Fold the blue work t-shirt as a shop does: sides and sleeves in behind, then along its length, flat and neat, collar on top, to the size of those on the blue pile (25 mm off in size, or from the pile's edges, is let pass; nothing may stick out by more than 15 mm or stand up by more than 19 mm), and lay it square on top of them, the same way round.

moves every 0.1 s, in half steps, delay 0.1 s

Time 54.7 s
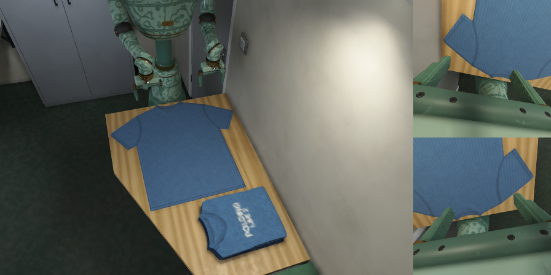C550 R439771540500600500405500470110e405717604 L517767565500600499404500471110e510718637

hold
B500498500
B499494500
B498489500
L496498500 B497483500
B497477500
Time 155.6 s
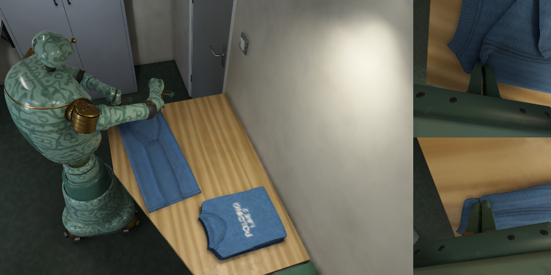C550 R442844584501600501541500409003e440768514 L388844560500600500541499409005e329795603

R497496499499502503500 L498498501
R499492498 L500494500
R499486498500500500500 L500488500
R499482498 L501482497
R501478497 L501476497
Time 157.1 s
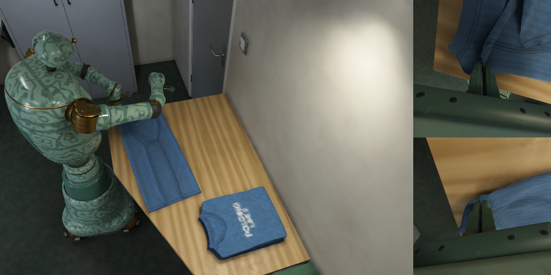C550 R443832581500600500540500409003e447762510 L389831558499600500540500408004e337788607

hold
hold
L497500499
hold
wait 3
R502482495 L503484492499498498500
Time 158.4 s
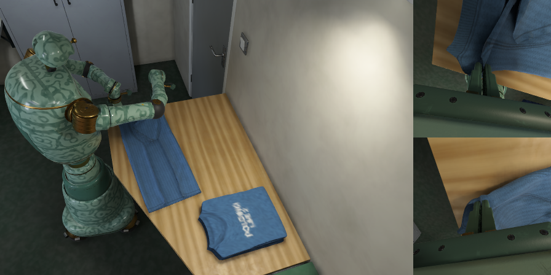C550 R445823578500600500540500409003e450758507 L391824554500600500541500409004e342784607

R508476479 L509476478
R508480481 L508480481
R508484483 L506484484
R505488487 L505488487
L503494492
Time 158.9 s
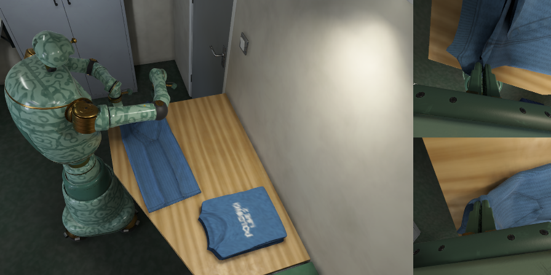C550 R447818573500600500540500408003e454755501 L393818549500600500541500409004e350779606

R501498497
hold
hold
R500496500 L499496498
R500486500e498480501 L499486498e517440521
R500468500e496462500 L500470500e527382534
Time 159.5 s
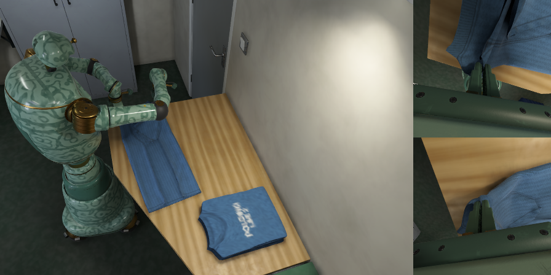C550 R447817572500600500540500408003e455754500 L393818548500600500541500409004e351778606

R499454498e493450499 L500454500499498498500e524360528
R497446499e493448499 L499444498e521362517
R497450499e493452499 L500448500e514382507
R500458500e493456499 L500458500e507404501
R500462500e491458500 L500460500e505412497
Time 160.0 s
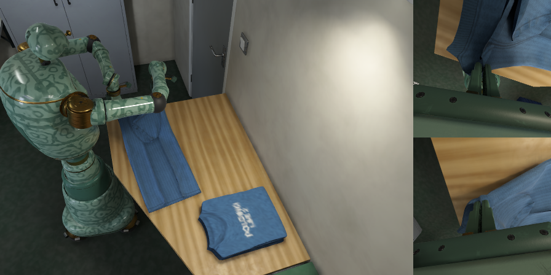C550 R447805572500600500540500408003e454742500 L393805548501600500541500409004e357745611

R500462500e491458500 L500458500e506408495
R497468499e489464501 L500466500e507414492
Re494480501 L499482498e508434489
R500496500 Le506464495
hold
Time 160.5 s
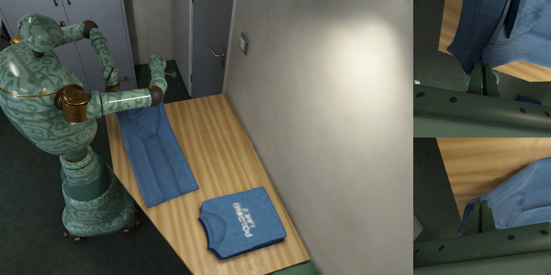C550 R447798572500600500540500409003e451732501 L393798548501600500541500409004e359722609

hold
hold
hold
hold
L500500500
hold
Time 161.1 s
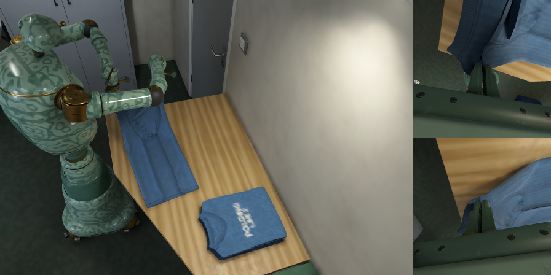C550 R447798572500600500540500409003e451732500 L393798548500600500541500409004e360721609

hold
hold
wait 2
B499498500
B497492500
L499498498 B495484500
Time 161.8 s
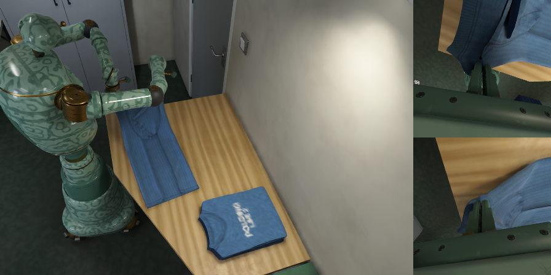C550 R448798572500600500540500408003e451732500 L393798548500600500541500409004e360721609

B493475500
B490467500
B488462500
B488459500
B487457500
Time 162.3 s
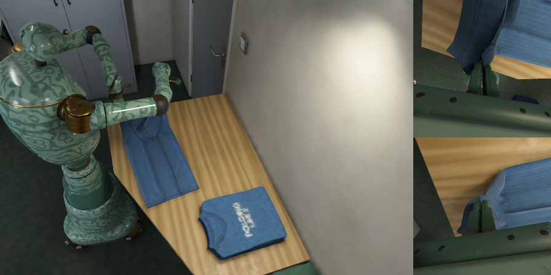C550 R455798556500600500540500408003e458732486 L401798532500600500541500409004e366721595

B487457500
B488460500
B489465500
B491471500
B494478500
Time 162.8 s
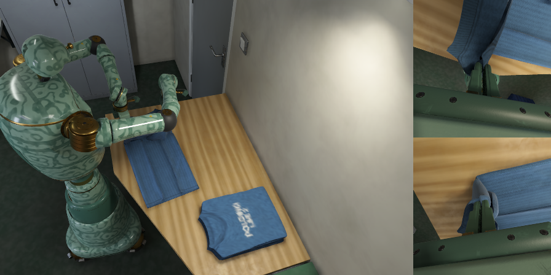C550 R464798536500600500540500408003e467732466 L410798512500600500541500409004e376721575

B496487500
hold
hold
hold
hold
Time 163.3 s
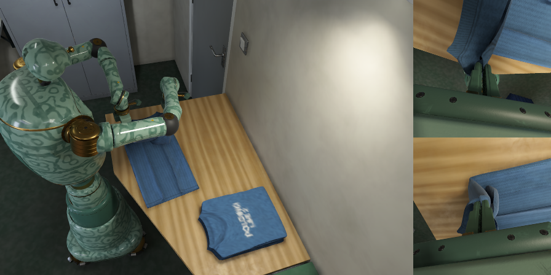C550 R466797532500600500540500409003e470732460 L412798508500600500541500409004e378721568

hold
hold
hold
hold
hold
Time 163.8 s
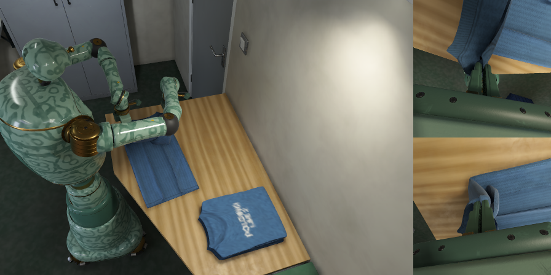C550 R466798532500600500540500408003e470732460 L412798508500600500541500409004e378721569

hold
R499494498 L500496500e502486499
R498482501e497484499 L500482500e507454492
R498464501e496468500 L499464498e507426488
R499452498e495458498 L499452498e506412484
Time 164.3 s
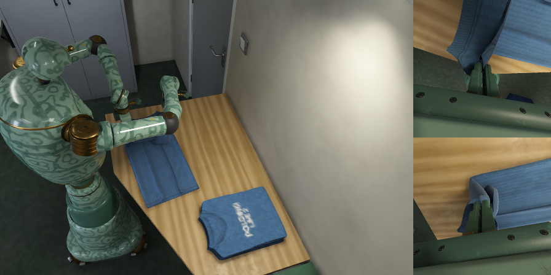C550 R466795532500600500540500408003e470730460 L412795508500600500541500409004e379717568

R499450498e495456498 L497450499e504414485
R499454498e495458498 L499454498e504422485
R498468501e493466499 L500466500e504436485
R500484500e494480501 L500482500e505454487
Le505482491
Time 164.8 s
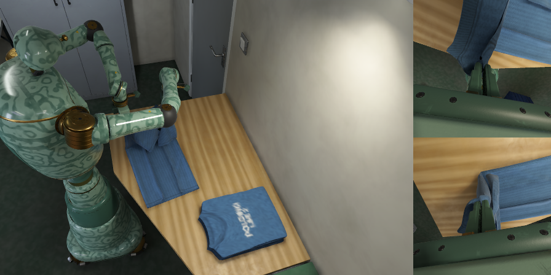C550 R466784532500600500540500408003e468719460 L412784508500600500541500409004e381695564

hold
R498498501
R498498501
hold
hold
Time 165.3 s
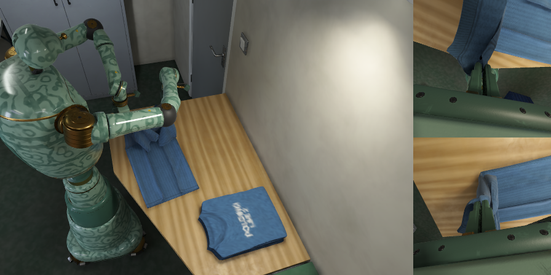C550 R466784532500600500540500408003e468719460 L412784508500600500541500409004e381693563

hold
B500499500
B498493500
B495485500
B492477501
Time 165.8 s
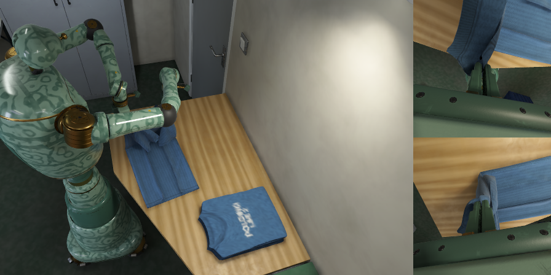C550 R466784531500600500540500409003e468719459 L412784507500600500541500409004e381693562

B490469501
B488464500
B487461500
B487459501
B488461501
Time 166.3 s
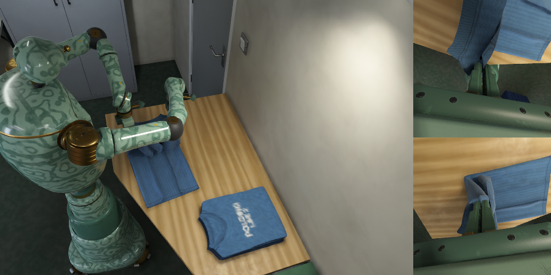C550 R474784512500600500540500409003e475719443 L420784488500600500541500409004e388693545

B489465500
B491472500
B493479500
B496489500
hold
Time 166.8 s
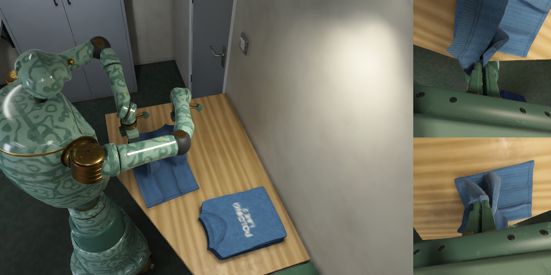C550 R481784497500600500541500409003e482719427 L427784473500600501541500409004e395693529

hold
hold
hold
hold
hold
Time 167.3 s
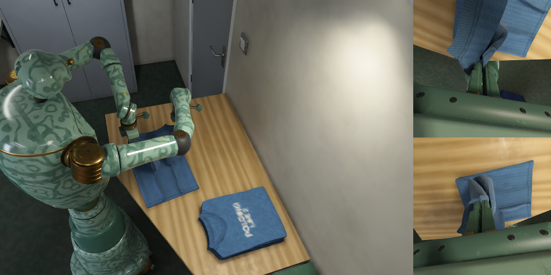C550 R481784497500600500541500409003e483719426 L427784473500600500541500409004e396693528

hold
hold
hold
hold
hold
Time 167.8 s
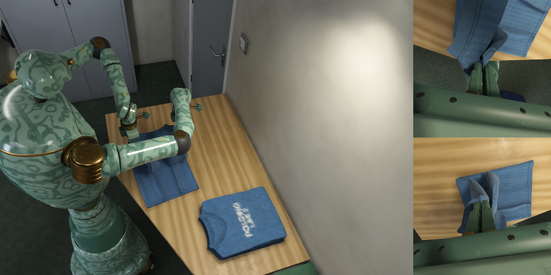C550 R481784498500600500541500409003e483719426 L427784474500600500541500409004e396693528

hold
B501504500
B504513500
B508525500
B511536501
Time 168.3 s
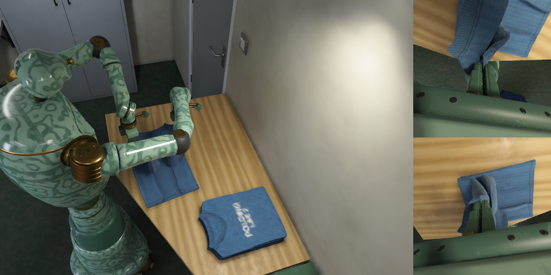C550 R480784500500600500541501409003e482719428 L425784476500600501541501409004e395693531

B514545501
B516552501
B518557501
B519562501
B519562501
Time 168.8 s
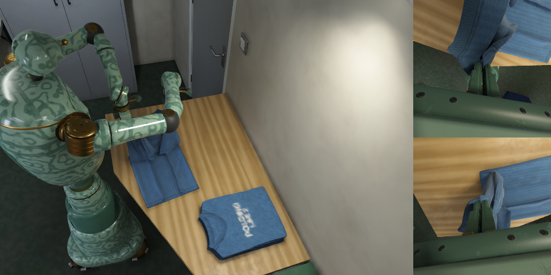C550 R467784527500600500541500409003e471719452 L413784503500600500542500409004e383693555

B519561501
B518557501
B516552500
B513545500
B511535501
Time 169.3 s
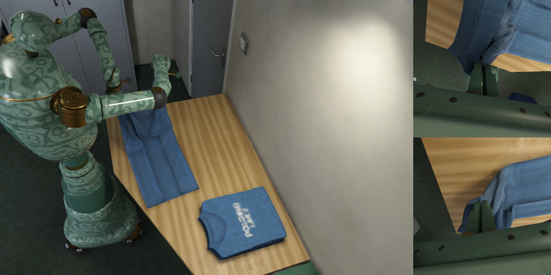C550 R453784557500600500541500409003e457719483 L399784533500600500542500409004e369693585

B508524501
B504513500
hold
hold
hold
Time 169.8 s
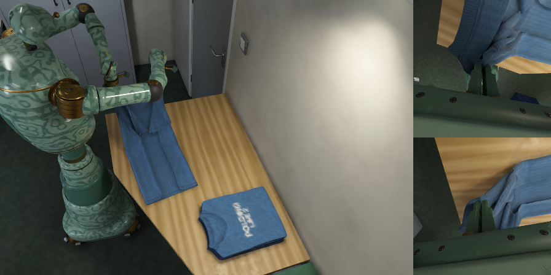C550 R449784565500600500541500409003e452719494 L396784541500600500542500409004e364693595

hold
hold
hold
hold
hold
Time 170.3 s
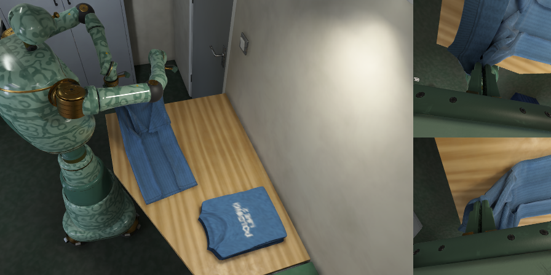C550 R449784565500600500541500409003e452719493 L396784541500600500542500409004e364693595

hold
hold
hold
hold
R499502498 L499502498
R500512500e500514500 L499512498e503506496
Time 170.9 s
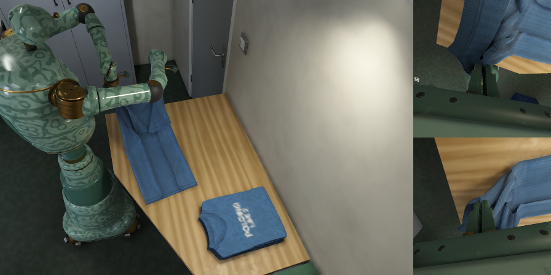C550 R449784565500600500541500409003e452719493 L396784541500600500542500409004e364693595

R500526500e503530501 L500526500e506516495
R500540500e504542500 L500538500e507528497
R500550500e504548500 L500548500e507538497
R500552500e503548501 L498552501e510540498
R499542498e504542500 L498542501e508534498
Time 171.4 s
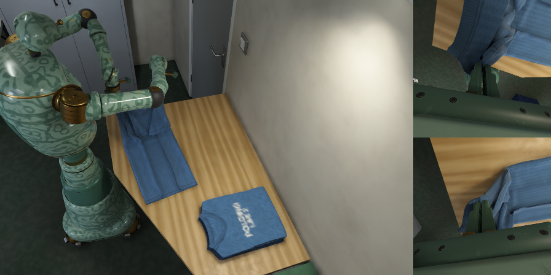C550 R449794565500600500541500409003e452727493 L396794541500600500542500409004e366699594

R499532498e507536501 L499532498e506530499
R499534498e507538501 L499534498e506532499
R500540500e505538502 L499538498e507534501
R500536500e505536502 L500536500e507532501
R500532500e507534501 L500532500e507528501
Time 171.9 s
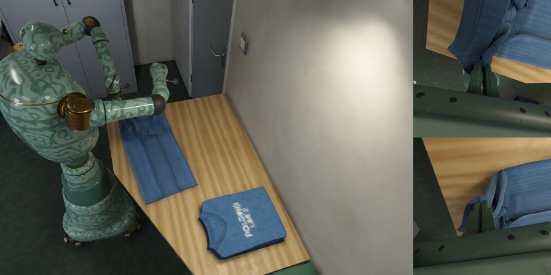C550 R449805565500600500541500409003e454738494 L396805541500600500542500409004e368708594

R500534500e507536501 L500536500e507530501
R497534499e508536503 L499536498e509530500
R498534501e510536502 L499534498e509530500
R500536500e512538501 L497534499e509530500
R499530498e513534500 L499530498e509524500
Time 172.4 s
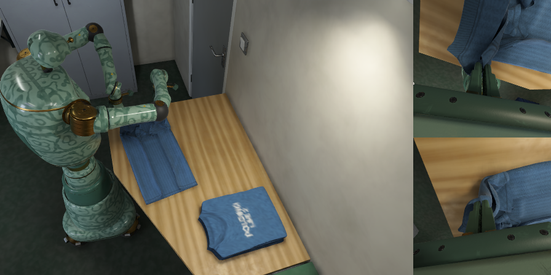C550 R449815565500600500541500409003e456748494 L396815541500600500542500409004e370716594

R499516498e510520502 L500518500e505512497
Le503500496
hold
hold
R500500500
